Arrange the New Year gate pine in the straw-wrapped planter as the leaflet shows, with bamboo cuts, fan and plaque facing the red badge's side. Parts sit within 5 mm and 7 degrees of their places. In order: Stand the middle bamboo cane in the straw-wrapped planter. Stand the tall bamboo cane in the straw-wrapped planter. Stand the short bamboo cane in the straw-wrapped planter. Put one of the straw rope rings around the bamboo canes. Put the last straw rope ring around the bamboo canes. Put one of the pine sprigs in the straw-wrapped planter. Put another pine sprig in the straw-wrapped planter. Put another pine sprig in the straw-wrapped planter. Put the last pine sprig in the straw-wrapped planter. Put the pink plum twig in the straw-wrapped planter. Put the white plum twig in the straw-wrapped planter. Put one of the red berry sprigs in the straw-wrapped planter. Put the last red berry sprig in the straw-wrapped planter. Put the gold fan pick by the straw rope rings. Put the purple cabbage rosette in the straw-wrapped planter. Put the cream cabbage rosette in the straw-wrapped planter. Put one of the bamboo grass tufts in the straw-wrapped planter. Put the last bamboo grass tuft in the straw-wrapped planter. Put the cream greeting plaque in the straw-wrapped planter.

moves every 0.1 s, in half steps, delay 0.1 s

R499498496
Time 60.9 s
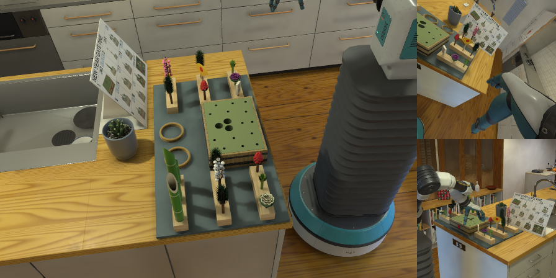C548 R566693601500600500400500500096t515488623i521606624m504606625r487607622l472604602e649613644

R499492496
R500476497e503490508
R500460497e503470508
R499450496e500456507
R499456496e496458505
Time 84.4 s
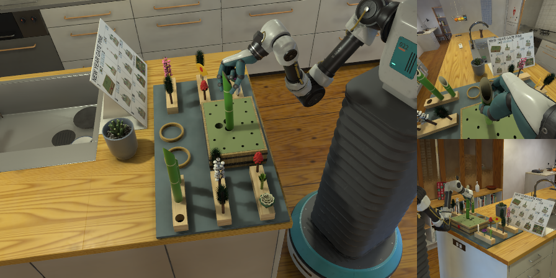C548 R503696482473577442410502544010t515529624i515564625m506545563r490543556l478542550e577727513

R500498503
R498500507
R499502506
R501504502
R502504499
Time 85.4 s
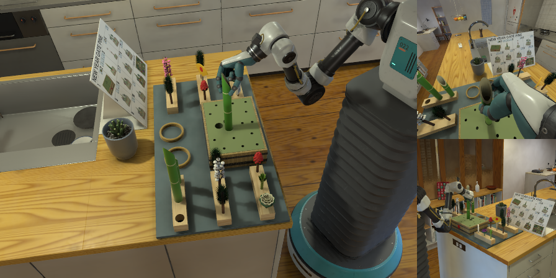C548 R502698483473577442410502544010t515529624i515564625m506545563r490543556l478542550e578728516

R506502495502498503500
R511512492505496506500
R511528492504496505500
R506538495
R504536499
R503522500t501508498i501493498
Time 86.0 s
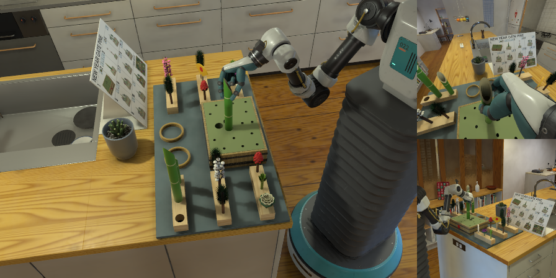C548 R503704482473578443409499542010t515529624i515564625m506545563r490543556l478542550e583732516

R502508499t500503499i500498499
Rt500499500i500501500
R503498498t500496500i500503500
Rt500495500i500505500
Rt500491500i500509500m500498503r500498504l500499504
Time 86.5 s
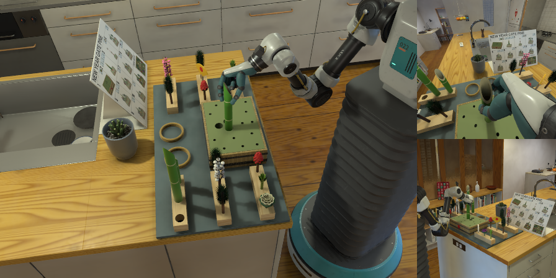C548 R503707482473578443409499542013t515528624i515566625m506545563r490543556l478542550e586733518

Rt500494500i500506500m500499506r500499504l500499503
Rr500498507l501498506
Rm500500506l501499502
Rm500500506r500500504l501498503
Rr500500502l501499503
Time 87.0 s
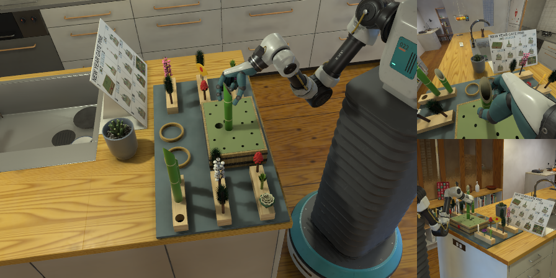C548 R503707482473578443409499542023t515520624i515573625m506544569r490540562l478540556e586733518

Rr500500502
Rr500500502
Rm500500501r500500502l500500501
R504484505t500497500i500503500
R506460515
R507438522
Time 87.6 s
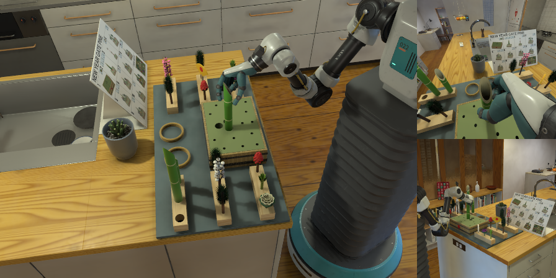C548 R503706482473578443409499542024t515520624i515574625m506544574r490541566l479539559e585733518

R506426525t500499500
R502426516
R495432504498500501500
R483440480497502502500
R469446458494506502500
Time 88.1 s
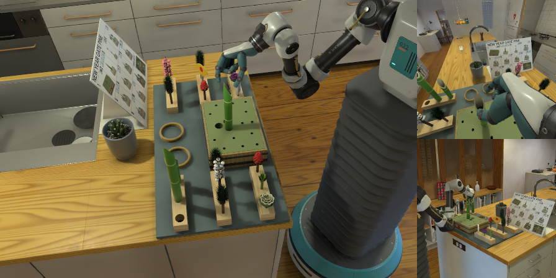C548 R503690487472577443409498542028t515517624i515576625m506544574r490541566l479539559e573725521

R460454435494510502500
R450466418495516504500
R447476405495518504500
R448484402495518504500
R450492402495520504500
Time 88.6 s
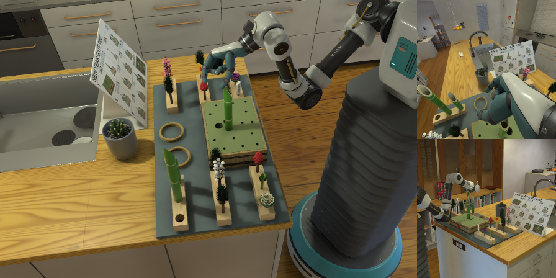C548 R491681471466574442414499551028t515517624i515576625m506544574r490541566l479539559e570714494

R449498401495520504500
R451502400496518505500
R451504400496516505500
R452508398494516505500
R454512400492512506500
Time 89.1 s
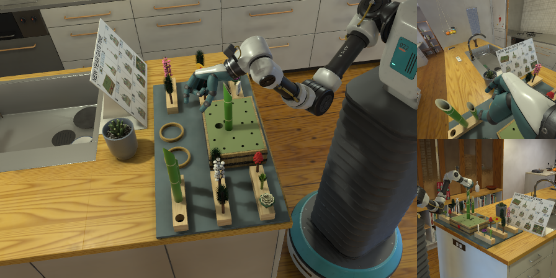C548 R478680446455571446422499563028t515517624i515576625m506544574r490541566l479539559e573703476

R458518402493508508500
R460526408492506509500
R466530423492502506500
R475532446494500505500
R487524472
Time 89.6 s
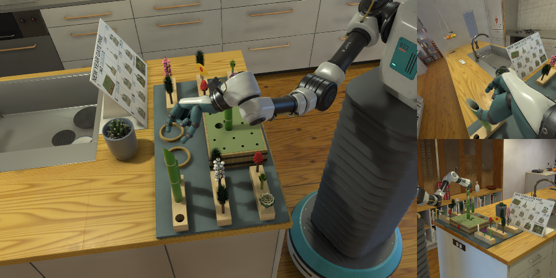C548 R466686422449566445427500568028t515517624i515576625m506544574r490541566l479539559e571690469

R496514491
hold
hold
hold
hold
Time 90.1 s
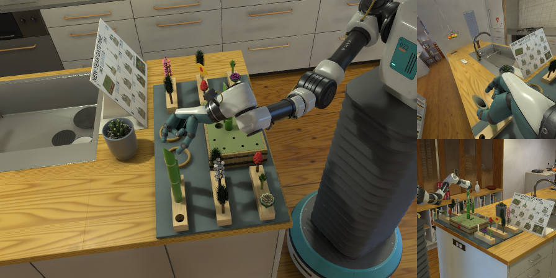C548 R464689419448565444427500568028t515517624i515576625m506544574r490541566l479539559e571689468

hold
R499508496
R497520492
R496526491498500501500
R496524491
R496522491
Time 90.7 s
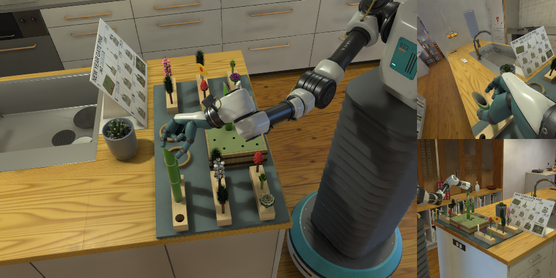C548 R462694417448564444427500568028t515517624i515576625m506544574r490541566l479539559e570689469

R497516492
R499508496
hold
hold
Rt500507500i500495500
Rt500513500i500489500
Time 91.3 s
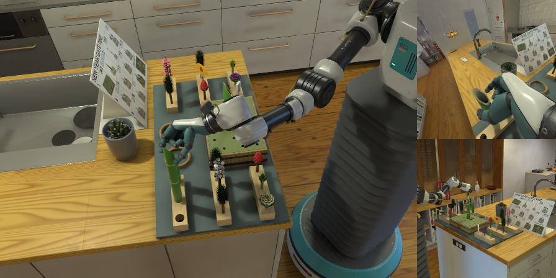C548 R461697416448564444427500568028t515517624i515576625m506544574r490541566l479539559e570688469

Ri500489500
Rt500510500i500489500
Rt501504499i501496499m500500499r500500499
Rt501512496i502488496m500500497r500500497l500501498
Rt502520493i503481493l501500497
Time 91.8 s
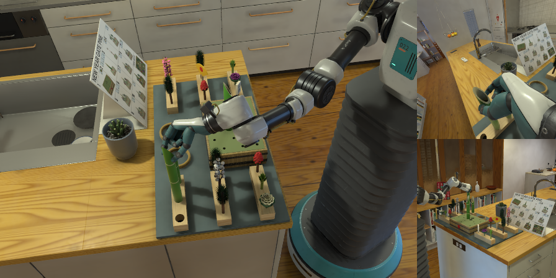C548 R461697416448564444427500568012t515528625i515567626m506544574r490541566l479539559e570688469

Rt502521493i503480493m500500497r500500497l501501497
Rt502522493i503479493m500500497r500500497l501501497
Rm500500497
Rm500500497r500500497l500500498
Rm500500497r500501497l500500498
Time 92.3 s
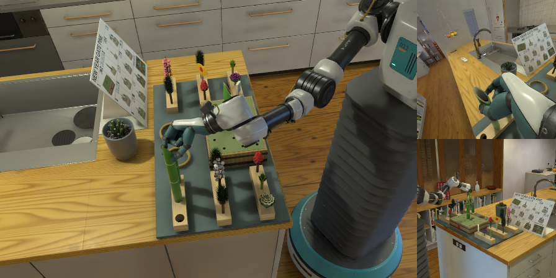C548 R461697416448564444427500568010t515529624i516566625m506544569r490541561l479540555e570688469

hold
Rm500500497r500501497l500501498
hold
Rm500500497r500501498
hold
R506494501t503521493m500501498r500501499l500501499
hold
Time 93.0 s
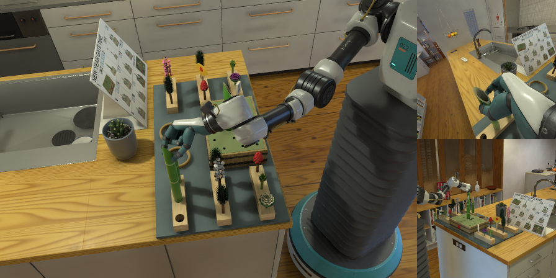C548 R461697416448564444427500568011t515529624i516566625m507544563r490542557l478541552e570688469

hold
hold
R503470500
R503444500
R504426499
R506432498
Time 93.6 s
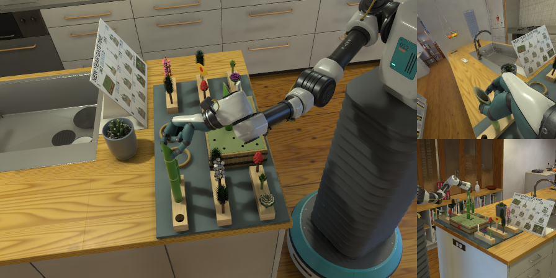C548 R461692416448564444427500568011t515529624i516566625m507545563r490543556l478542551e569686468

R507442502
R512456509500504500500
R529458529500514500500
R544448550500522500500
R555448571500530500500
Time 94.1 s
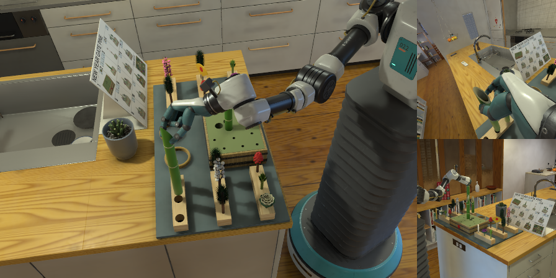C548 R463679419446564446429500571011t515529624i516566625m507545563r490543556l478542551e569682467

R558454586500532500500
R556462596502534499500
R552468601502536499500
R548476602502536499500
R547482604501536502500
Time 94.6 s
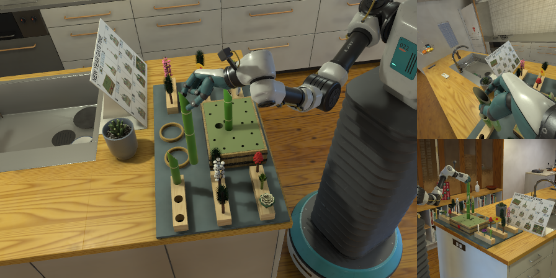C548 R476669441433564462451500587011t515529624i516566625m507545563r490543556l478542551e573691467

R547486607501536502500
R545490606502536499500
R545496606502538499500
R546502603502538499500
R546512596500536500500
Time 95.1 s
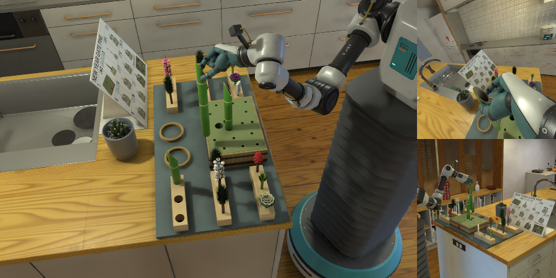C548 R486667468425564484479500598011t515529624i516566625m507545563r490543556l478542551e574698471

R544520587500536500500
R535522558500528500500
R525520531503518500500
R514518509
R507518502
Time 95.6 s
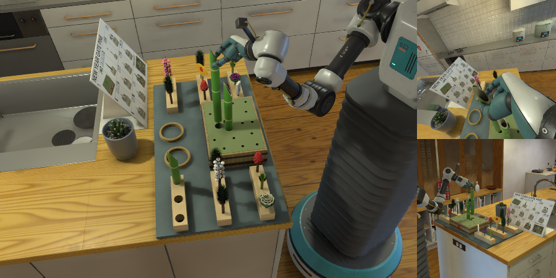C548 R495671486423564503504500600011t515529624i516566625m507545563r490543556l478542551e574705476

R503510500500502500500
R503502500
hold
hold
R506510495
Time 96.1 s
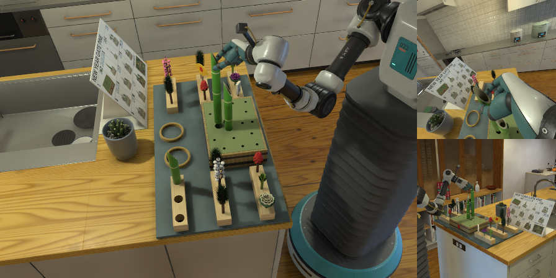C548 R495674487423564504506500600011t515529624i516566625m507545563r490543556l478542551e575707477

R507522492
R506522495
R504512499
R504506499
R504504499
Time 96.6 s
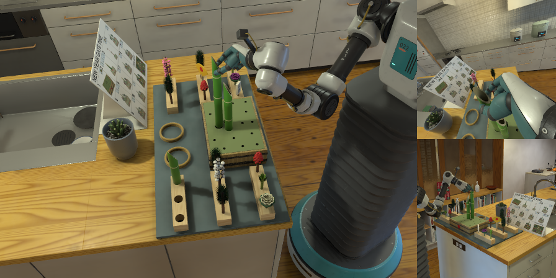C548 R496679486423564504505500600011t515529624i516566625m507545563r490543556l478542551e578710477

R504502499
hold
hold
hold
R502502496502504499500
R500510493502508499500
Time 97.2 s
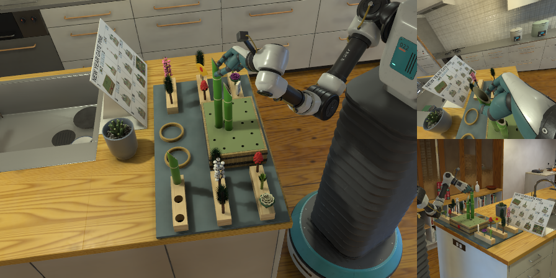C548 R496680486423564504505500600011t515529624i516566625m507545563r490543556l478542551e578711478

R500526493
R502538496
R504536499
R506524501t502516495i502484495
R504508499t501506499i501494499
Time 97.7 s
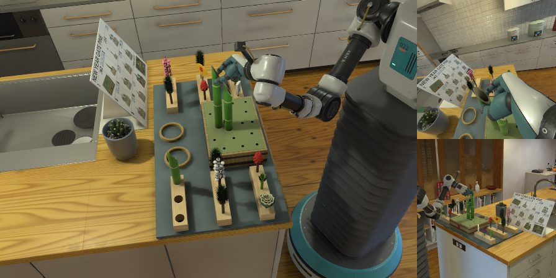C548 R495687485424565507509499600011t515529624i516566625m507545563r490543556l478542551e581713479

Rt500499500i500501500
Rt500497500i500503500
Rt500495500i500505500
Rt500492500i500507500m500499505r500499502l501498504
Ri500505500m500499506r500498506l500499503
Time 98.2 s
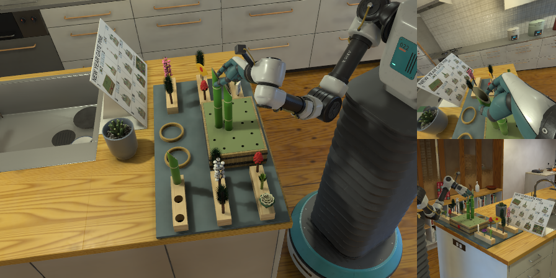C548 R495689485424564507509499600016t515526624i515569625m507545563r490543556l478542551e581714479

Rt500496500i500502500m500500507r500499505l501498506
Rm500500506r500499503
Rm500500505r500500502l500500503
Rm500499504r500500502l500500502
Rr500500502l500500502
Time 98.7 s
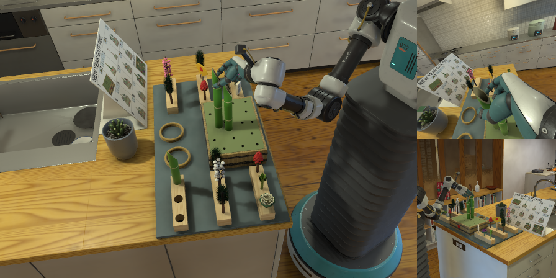C548 R495689485424564507509499600024t515520624i515573625m507544572r490541562l479539557e581714479

Rr500500502
Rr500500502
R510484500t500497500i499503500
R522458499
R528438497500498500500r500499501
R524434495500492500500i500501500
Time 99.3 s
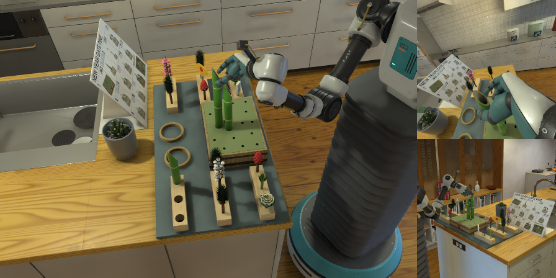C548 R498684485424564507509499600027t515518624i515576625m507543574r490541565l478539559e581713478

R512436489500482497500
R497440485501472492500
R483450480501464487500
R475464476501462484500
R470478473503464483500
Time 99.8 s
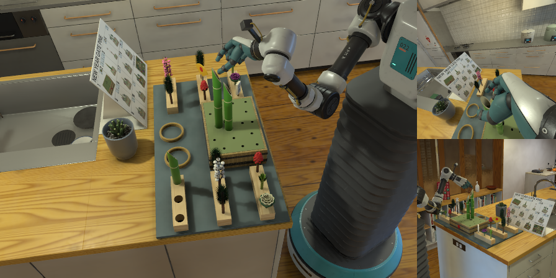C548 R497671482429569492488499599028t515517624i515576625m507543574r490540566l478539559e577705474

R466486470505464484500
R463496470505464484500
R462504466505464484500
R460512465505464484500
R457520462508464484500
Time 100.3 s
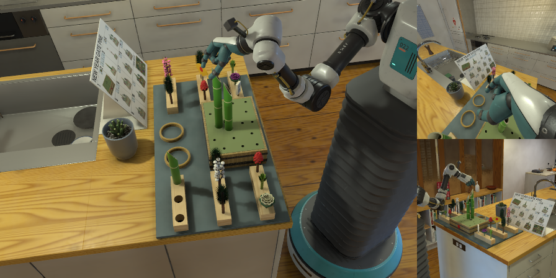C548 R488671473445580475458499591028t515517624i515576625m507543574r490540566l478539559e569698476

R456528460509464486500
R456534458509464488500
R457538455507462490500
R457544455508462491500
R458550454507460492500
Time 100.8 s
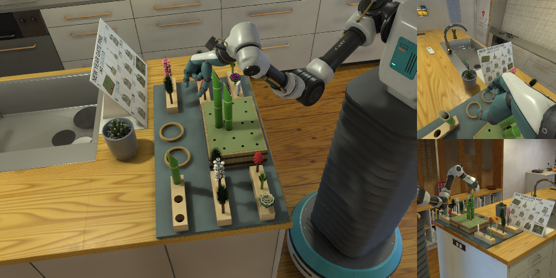C548 R476680462465588467431500572028t515517624i515576625m507543574r490540566l478539559e564695479

R458556454505460496500
R460560452502460499500
R462564451500460500500
R466564453497462502500
R470566453494462505500
